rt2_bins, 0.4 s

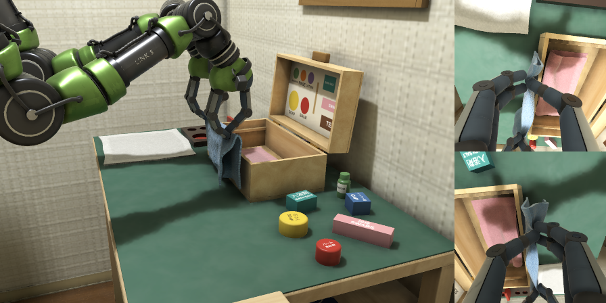R 587 -77 138, -1 0 -100, -100 0 1, 0, tips 0 6 139, 12 14 145, -12 14 145. L 587 88 137, -1 0 -100, 100 0 -1, 0, tips 0 4 140, 12 -14 144, -12 -11 144. Base. Camera 298 -870 397, 31 89 -34, 94 -33 0

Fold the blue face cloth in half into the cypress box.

0 141 129 120 129 126 128 255 128 128 128 128 128 128 128 128 128 142 128 119 128 128 128 255 128 128 128 128 128 128 128 128 128 128 128 128
